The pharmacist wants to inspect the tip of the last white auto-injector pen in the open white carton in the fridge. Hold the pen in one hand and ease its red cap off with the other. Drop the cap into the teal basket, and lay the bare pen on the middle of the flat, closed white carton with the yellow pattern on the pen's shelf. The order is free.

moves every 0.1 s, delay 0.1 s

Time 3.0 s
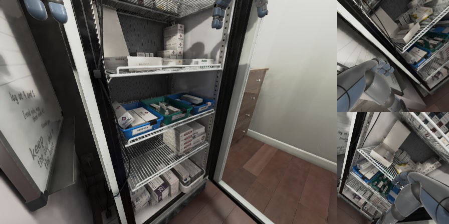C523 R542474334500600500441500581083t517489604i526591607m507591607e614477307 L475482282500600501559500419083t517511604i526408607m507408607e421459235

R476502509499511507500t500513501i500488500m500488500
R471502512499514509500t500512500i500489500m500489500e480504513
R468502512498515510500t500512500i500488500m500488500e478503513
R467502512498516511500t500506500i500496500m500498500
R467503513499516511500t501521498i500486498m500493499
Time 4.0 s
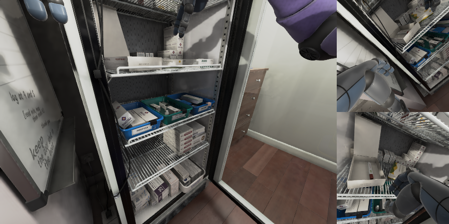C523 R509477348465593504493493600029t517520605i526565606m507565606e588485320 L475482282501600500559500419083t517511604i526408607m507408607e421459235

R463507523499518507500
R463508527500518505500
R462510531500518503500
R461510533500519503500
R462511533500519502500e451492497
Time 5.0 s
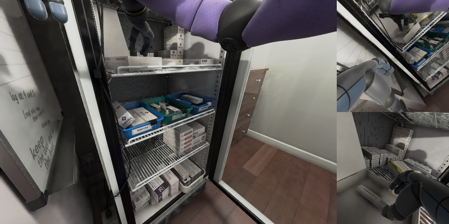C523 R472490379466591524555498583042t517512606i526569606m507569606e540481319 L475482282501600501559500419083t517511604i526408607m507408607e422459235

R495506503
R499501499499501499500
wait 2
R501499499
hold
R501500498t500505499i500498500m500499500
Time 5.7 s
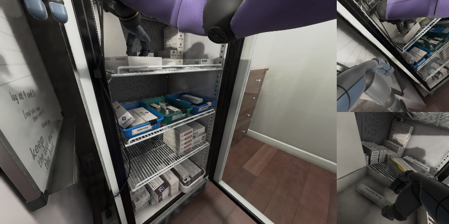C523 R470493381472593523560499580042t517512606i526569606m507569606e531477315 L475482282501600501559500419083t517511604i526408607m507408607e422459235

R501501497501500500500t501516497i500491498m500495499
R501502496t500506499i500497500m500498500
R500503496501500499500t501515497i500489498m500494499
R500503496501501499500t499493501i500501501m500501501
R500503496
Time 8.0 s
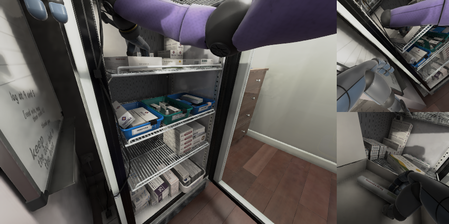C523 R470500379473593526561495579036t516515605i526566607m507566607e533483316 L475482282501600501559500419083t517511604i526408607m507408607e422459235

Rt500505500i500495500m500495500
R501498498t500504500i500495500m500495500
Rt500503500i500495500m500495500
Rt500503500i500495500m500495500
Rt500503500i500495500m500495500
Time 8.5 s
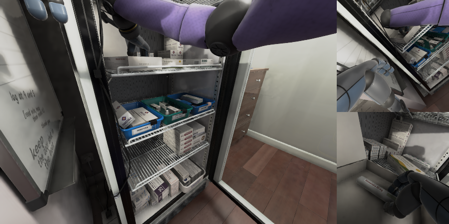C523 R470499379473593526560495579022t517521605i526558607m507558607e533483316 L475482282501600501559500419083t517511604i526408607m507408607e422459235

Rt500499500i500500499m500495500
Ri500501500m500494500
hold
Rm500494500
Rm500494499
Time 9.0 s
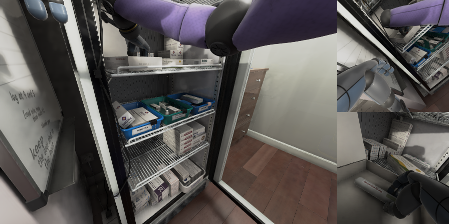C523 R470499379473593526561495579020t516520606i526555607m507555607e533483316 L475482282501600501559500419083t517511604i526408607m507408607e422459235

Rm500493499
hold
hold
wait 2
Rt501510498i500493497m500496498
Rt503527492i500482492m500490496
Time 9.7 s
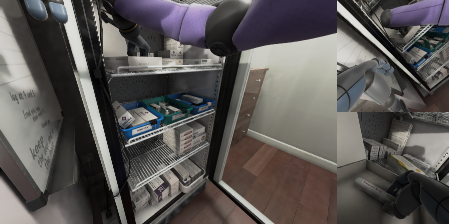C523 R470499379473593526561495579019t516519606i526554607m507554607e533483316 L475482282501600501559500419083t517511604i526408607m507408607e422459235

Rt505540481i500474484m500484493
Rt506542477i500472482m500483492
Rt506542477i500471482m500483492
Rt506540479i500472483
Rt505534485i500476487m500486494
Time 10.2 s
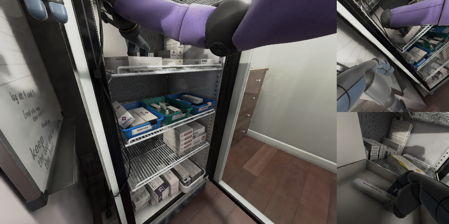C523 R470499379473593526561495579014t516523605i526553606m507553606e533483316 L475482282501600501559500419083t517511604i526408607m507408607e422459235

Rt505531487i500478488m500487494
R501498498
R501497497
hold
hold
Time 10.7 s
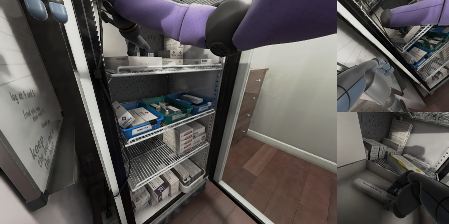C523 R470499379473593526560495579015t516523605i526553607m507553607e533483316 L475482282501600500559500419083t517511604i526408607m507408607e422459235

hold
R501493498500500503500 Lt500489501i500512500m500512500
R502487498501499506500
R504482496501497507500 Lt500486501i500511500m500511500
R507478494501494507500 Lt500496501i500502500m500501500
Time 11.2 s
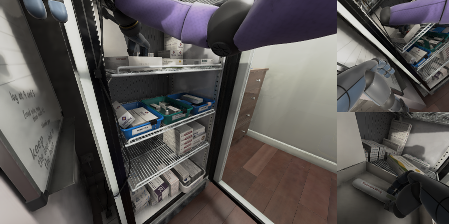C523 R467499379469592526560497580015t516523605i526553607m507553607e531485317 L472485282501600501559500420070t517503606i526417607m507417607e419462236

R511475490501489505500 Lt501480500i500513499m500507500
R515476486502486504500 Lt500495500i500503500m500502500
R519480480501484503500 Lt501480498i500515499m500507500
R522485473500483502500 Lt499506499i500500499m500500499
R526489467499482501500t505533485i500476487m500486494e539509505 Li500499500m500499500
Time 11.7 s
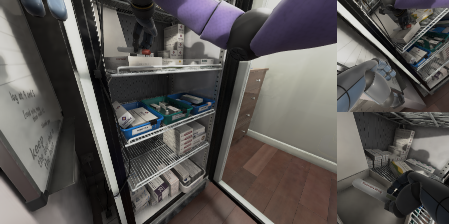C523 R476486372456588520543500590015t516523605i526553607m507553607e548486321 L475482282501600501559500419045t517487606i526426607m507426607e422459235

R528493463499482500500t506537482i500474485m500484493e540509503 L501499500
R529495461499483500500t506540479i500472482m500483492e539509501 L504500510502503498500e499493498
R529497461499483500500t507542477i500471481m500482491 L507501522503506496500e501485497
R528500464499482500500 L509500533504507495500e504480497
R527504467500482500500 L512500541504508495500e508486501
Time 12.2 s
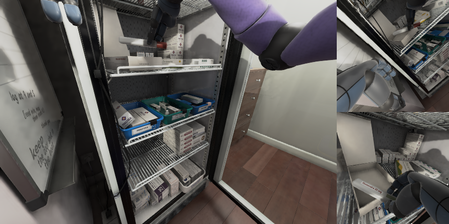C523 R491483353452587505512501599014t516523605i526553607m507553607e570491322 L477483287503600502556500417053t516494605i526425607m507425607e422456235

R526510471500483500500 L514500546505508494500e513497507
R524517475501483500500 L514501548505508494500e519496510
R522519478502483501500 L513501547504508495500e521491508
R521521480502484501500t507539479i500472482m500483492 L513501544505508495500e522500511
R518518484502487501500t505534484i500476486m500486493 L511501537505507495500e518509511
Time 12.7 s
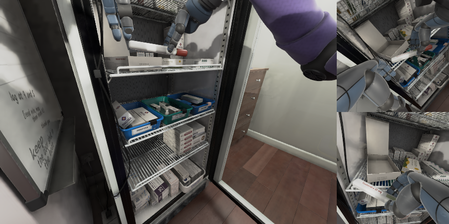C523 R504489339452588492482499598014t516523605i526553607m507553607e593496316 L484484309513599508544501410053t516494605i526425607m507425607e430450238

R513514488502490500500t505531487i500478488m500487494 L508502528503506496500
R506506493 L504500515502503498500
R502500497500498500500 L501499504
hold
hold
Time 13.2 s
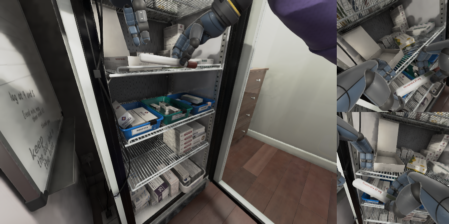C523 R510496333454588486464496593015t516523605i526553607m507553607e606495309 L488485325519598511535504407053t516494605i526425607m507425607e436453241

hold
hold
L500498497
R499498498 L500497496
hold
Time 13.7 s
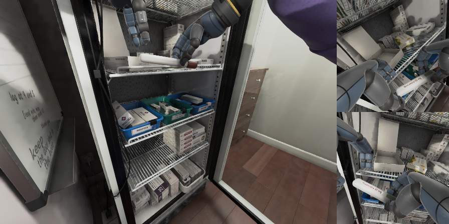C523 R510496333454587486464497593015t516523605i526553607m507553607e606495309 L488485324519597511536504407053t516494605i526425607m507425607e436453241

hold
hold
L502503499t500494500i500505500m500505500
L503508499
L504513499500500501500i500505500m500505500
L505514499500499502500t500496500i500505500m500505500
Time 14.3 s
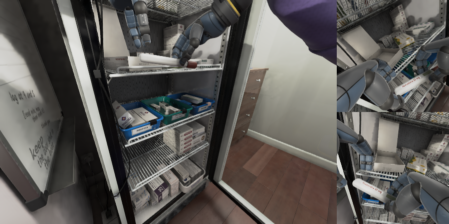C523 R510496333454587486464497593015t516523605i526553607m507553607e606495310 L489486324519597511536504407049t516491605i526427607m507427607e436454242

L505513500t500496500i500505500m500505500
L504510500i500505500m500505500
L502505499t500496500i500505500m500505500
Li500506500m500506500
Lt500496500i500506500m500506500
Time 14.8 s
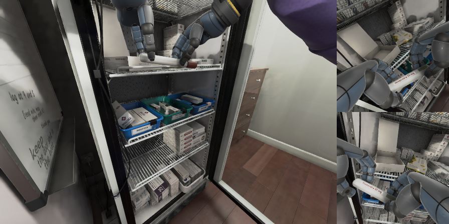C523 R510496333454587486464497593015t516523605i526553607m507553607e606495310 L491493325518598511536504407034t516485605i526436607m507436607e438457243

Lt500496500i500506500m500506500
Lt500496500i500506500m500506500
Rt506533485i500477487m500486494 Lt500496500i500501500m500506500
Rt506537482i500474485m500485493 Lt500496500m500501499
Rt507540478i500472482m500483492 Lt500496500
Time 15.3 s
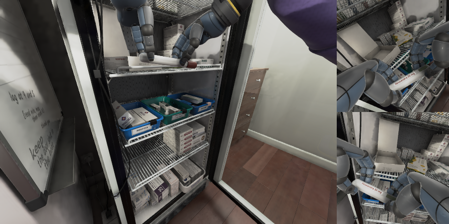C523 R510496333454587485464496593015t516523605i526553607m507553607e606495310 L491493325518598511537504407021t517480606i526443607m507443607e438457243

Rt508542477i500471481m500482491 Lt500496500
Lt500495500m500501500
Lt501493498i500506498m500504499
L500499498t503477491i500518492m500511496
Lt505464481i500528485m500517493
Lt506461477i500530482m500518492
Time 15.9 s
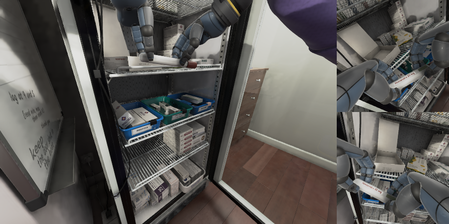C523 R510496333454587486464496593014t516523605i526552607m507552607e606495309 L491493325518598511536504407016t517474605i526443607m507443607e438457243

hold
R499499499500501500500
Rt507540479i500472483m500484492
Rt507540478m500483492
Rt505533486i500477487m500487494
R501498499t502512497i500492497m500495498
Rt500499500i500501500m500501500
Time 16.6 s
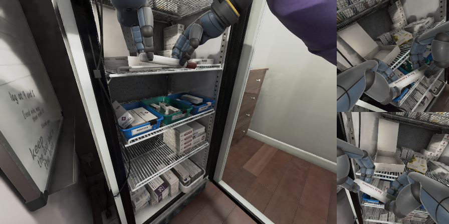C523 R510496333454587486465497594014t516523605i526553607m507553607e605495310 L491493325517598511537504407014t517473605i526443606m507443606e438457243

Rt500497500i500503500m500503500
R501499498500500501500t500496500i500505500m500505500
R501499499499500504500t501489499i500515499m500515499
R502500499497499508500t501490500i500512500m500512500
R504501500496499512500t501495500
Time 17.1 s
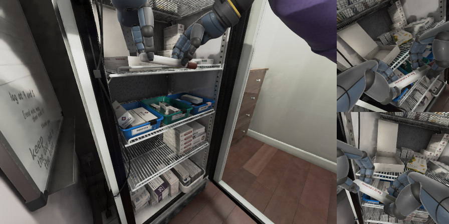C523 R511496333452587485465496594024t516518605i526557607m507557607e607495309 L491493325518598511536504407014t517473605i526443606m507443606e438457243

R506502500495499514500t501500500i500502500m500502500
R507501500494499516500t500502500
R507501500494499517500
R506502500494499517500
R506503499494499516500
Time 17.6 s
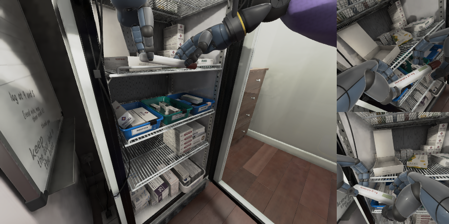C523 R512497333433571477464496593040t517512605i526568607m507568607e620493299 L491493325517598511536504407014t517473605i526443606m507443606e438457243

R506503500494499516500
R506503500494499517500
R506503499494499517500
R506503499494499517500
R505502499494499517500
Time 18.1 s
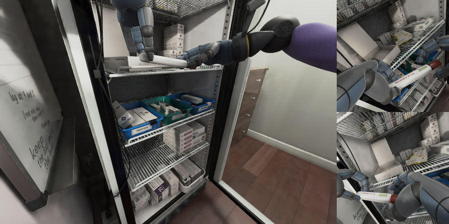C523 R515498334414541468463496593040t517512605i526568607m507568607e622506289 L491493325518598511536504407014t517473605i526443606m507443606e438457243

R505502499494499517500
R505503499494499516500
R504503499494499516500
R503502498494499516500
R503502498494499516500
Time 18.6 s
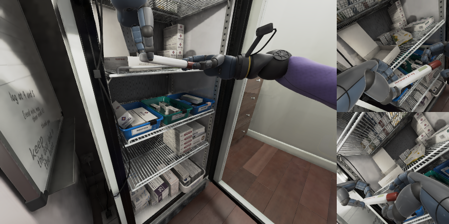C523 R518499334407509464463495593040t517512605i526568607m507568607e616524278 L491493325517598511536504407014t517473605i526443606m507443606e438457243

R503501499495499513500
R502501499497499510500
R501500499498499505500
hold
R500498498500500500500
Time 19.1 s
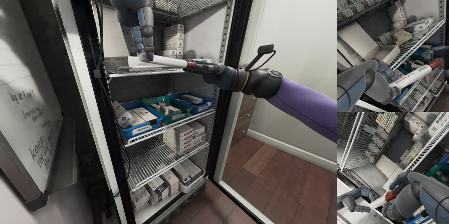C523 R520500335408486463463494593040t517512605i526568607m507568607e607535271 L491493325517598511536504407014t517473605i526443606m507443606e438457243

hold
Rt500505500i500495500m500495500
R499498499499500500500
R499498499498499500500t500505500i500495500m500495500
R498498499498499500500t500504500i500495500m500495500
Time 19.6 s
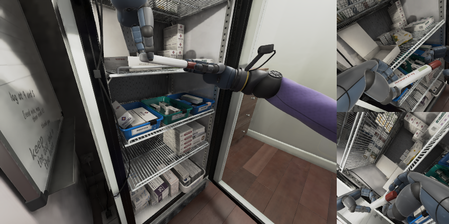C523 R520500335408486463463495593035t517514605i526565607m507565607e607535271 L491493325517598511536504407014t517473605i526443606m507443606e438457243

R498499499498499500500t500503500i500495500m500495500
Rt500503500i500495500m500495500
R500498498t500504500i500495500m500495500
Rt500504500i500495500m500495500 L500498498
Rt500504500i500495500m500495500
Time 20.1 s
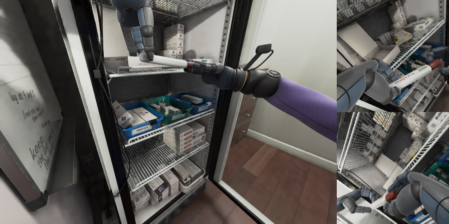C523 R519500335409484462462498592022t517520605i526557607m507557607e607534272 L491493325517598511536504407014t517473605i526443606m507443606e438457243

Rt500504500i500500499m500495500
Rt500504500i500501500m500494500
Rt500504500
Rt500499500
Rt500499500m500494500
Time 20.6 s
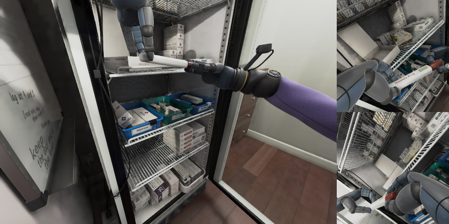C523 R519500335409484462462498592012t517525606i526553607m507553607e607534272 L491493325518598511536504407014t517473605i526443606m507443606e438457243

Rm500493499
hold
hold
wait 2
R500497499t500508498i500494497m500496498
Rt502522492i500485492m500491496
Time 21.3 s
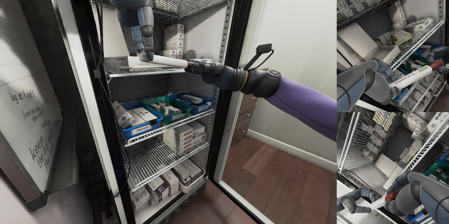C523 R519500335409484462462498592013t517524606i526552607m507552607e607534272 L491493325518598511536504407014t516473605i526443606m507443606e438457243

Rt504534484i500477487m500486494
Rt505534484i500477487m500486494
Rt505526489i500481490m500490496
Rt506525490i500483491
hold
hold
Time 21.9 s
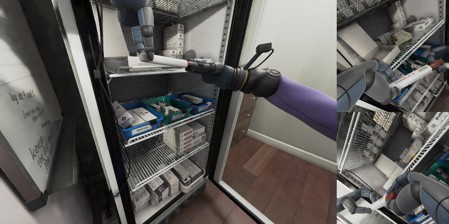C523 R519499335409484462462498592008t515527605i526550606m507550606e607534272 L491493325518598511536504407014t517473605i526443606m507443606e438457243

R502499499t506529487i500480489m500489495
R504499499t506530486
R506499501t507531484i500478487m500488494
R507499502t508535481i500476485m500486493
R509500503t508538478i500473482m500484492
R512501504t509539476i500472481m500483491
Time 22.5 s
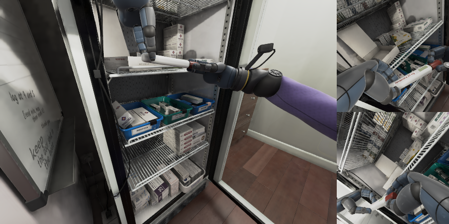C523 R520499335409484461461498592007t515528605i526550606m507550606e607534272 L492493325518598511536504407014t517473605i526443606m507443606e439457243

R516501506
R516501505t509536479i500474483m500485492
R513501504t509531484i500477486m500487493
R510501502t510527487i500479488m500488494
R505499501t511527487
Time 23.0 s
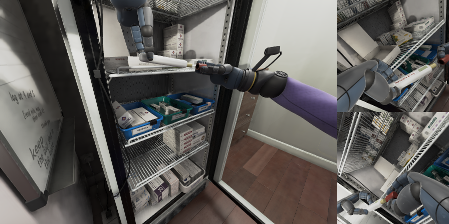C523 R527501338409485462462498592005t512529604i526550606m507550606e608534270 L491493325517598511536504407014t517473605i526443606m507443606e438457243

Rt512527487
R500498498 Lt505462478m500518492
hold
R499500499500500499500t511527488i500481489m500489495
R497506504501500496500t511524490i500483491m500490495
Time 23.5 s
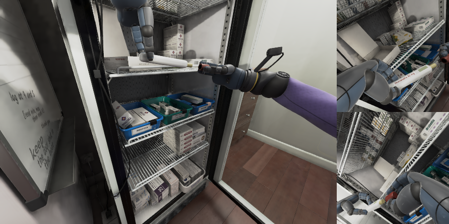C523 R529501339409484462462498592006t514528604i526550606m507550606e608534270 L491493325517598511536504407014t517473605i526443606m507443606e438457243

R495513510503501493500t511522491i500484492m500491496
R492521515506502489500t510521492i500485492
R490526518507503486500t509520492m500492496
R489529521507503485500t509521492
R488529524507503485500t509523491i500484492m500491496
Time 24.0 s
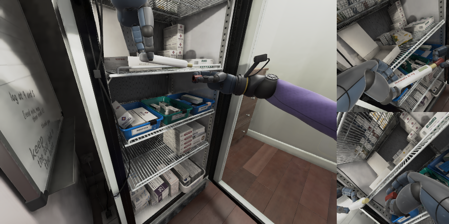C523 R525511346407501464464497593008t516527605i526550606m507550606e608532276 L491493325517598511536504407014t517473605i526443606m507443606e438457243

R486529528508503485500t509526489i500483490m500490495
R484527531508503485500t509527488i500482490
R482525533508503486500
R480523534508503487500t509526489i500483491
R478521535509503489500
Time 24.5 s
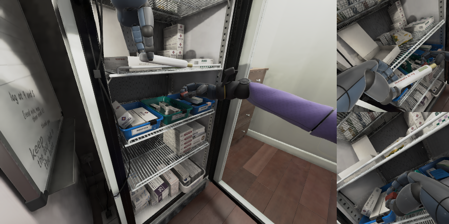C523 R518527362409531471467493594007t516527605i526550606m507550606e601529289 L491493325517598511536504407014t517473605i526443606m507443606e438457243

R476518535510502491500
R475514534510501493500
R475509532510501496500
R477506529508501497500
R479504526506501498500
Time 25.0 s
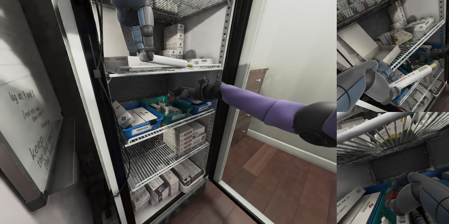C523 R505537382414548481469481593007t516527605i526550606m507550606e581526301 L491493325517598511536504407014t517473605i526443606m507443606e438457243

R483501521505500498500
R487500514
R494499506502501499500
hold
R500498498
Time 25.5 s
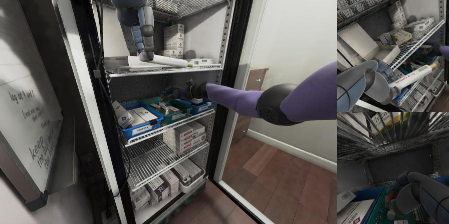C523 R498539393416552485469475592007t516527605i526550606m507550606e566519309 L491493325517598511536504407014t517473605i526443606m507443606e438457243

hold
R499498499t507520493i500487494m500493497
R498499502t503507498i500496498m500498499
R495498504t500499500i500501500m500501500
R495498503t500497500i500503500m500503500
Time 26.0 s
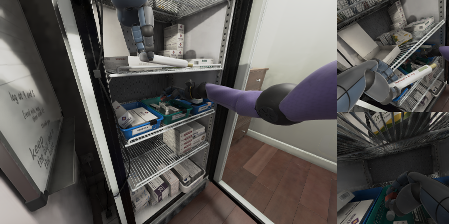C523 R498540393416552486469475592008t516527605i526550606m507550606e565518309 L491493325517598511536504407014t517473605i526443606m507443606e438457243

Rt500496500i500505500m500505500
R500499499t501486500i500516500m500516500
R502498497t501488500m500514500
R508495489499500500500t501493500i500510500m500509500
R515493479498500501500i500503500
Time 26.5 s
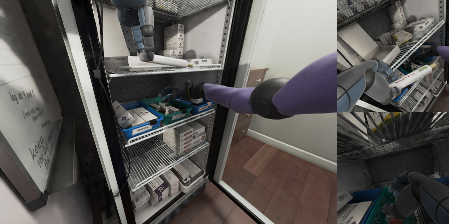C523 R496540395416552486469475592034t516515605i526564607m507564607e563516311 L491493325517598511536504407014t517473605i526443606m507443606e438457243

R521492471497501501500e541521481
R525490465497501501500e548517478
R527487461496500501500e550511477
R527482459494500502500
R525478459494501501500
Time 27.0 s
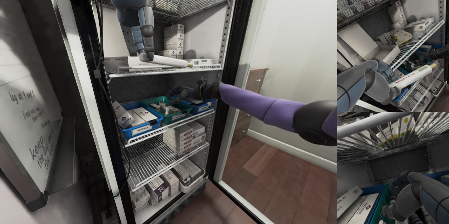C523 R507536380415550484470480593038t517513605i526567607m507567607e586526300 L491493325518598511536504407014t517473605i526443606m507443606e438457243

R522474458495500497500
R516470458497499493500
R510467458499498488500
R506464458500498485500
R503460460501498483500
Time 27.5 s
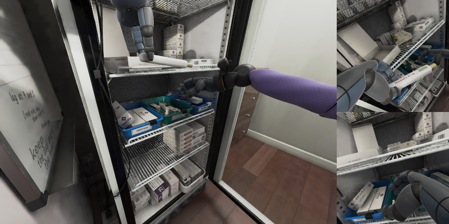C523 R517523357420557480468489594038t517513605i526567607m507567607e611517292 L491493325518598511536504407014t517473605i526443606m507443606e438457243

R501457464502497483500
R499456468502497483500
R497459471501497485500
R493467476501498489500
R488476481500499493500
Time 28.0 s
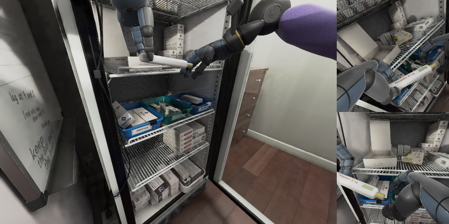C523 R518503339443579479462498593038t517513605i526567607m507567607e618496299 L491493325518598511536504407014t517473605i526443606m507443606e438457243

R483484485500499497500
R481490488500499499500
R484493491
R489495493
R495496496
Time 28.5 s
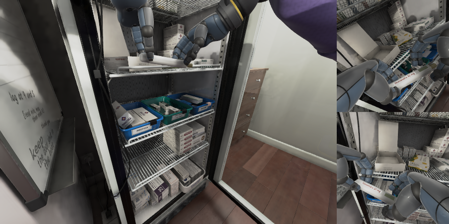C523 R512496332449583478461500592038t517513605i526567607m507567607e608497307 L491493325517598511536504407014t517473605i526443606m507443606e438457243

hold
R500499498
hold
R500499499t500506500i500495500m500495500
R501500500501501500500
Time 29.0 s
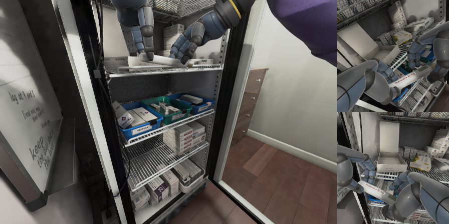C523 R510496331449583478461500592038t517513605i526567607m507567607e607497308 L491493325517598511536504407014t517473605i526443606m507443606e438457243

R502501500501502500500i500495500m500495500
Rt500504500i500495500m500495500
Rt500503500i500495500m500495500
Rt500503500i500495500m500495500
R500499498t500504500i500495500m500495500
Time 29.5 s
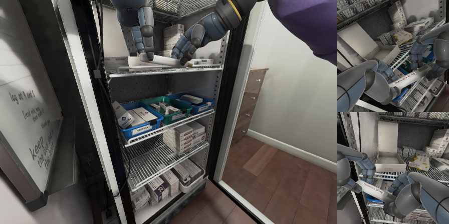C523 R510496332448583480463499593024t517520605i526559607m507559607e608497308 L491493325517598511536504407014t517473605i526443606m507443606e438457243

Rt500504500i500495500m500495500
Rt500499500i500499500m500497500
Rt501513497i500491496m500495498
Rt503529488i500481490m500489495
Rt505542477i500472482m500484492
